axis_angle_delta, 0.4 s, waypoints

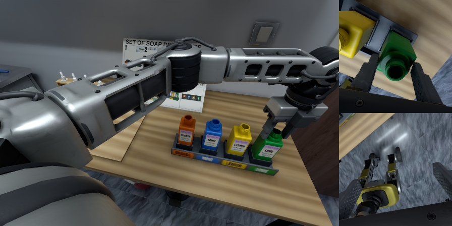R 310 -211 444, 0 0 -100, 0 -100 0, 110. L 514 -28 136, 0 0 -100, 62 -79 0, 50. Base. Head 37 42. Camera 107 50 471, 59 45 -67, 60 -80 0

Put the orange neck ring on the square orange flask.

right position: 0.0 0.0 0.0
left position: -0.3 0.9 2.7; rotation: 0.04 0.06 1.00 0.5
base: 0.0 0.0 0.0
head: -0.1 -0.1
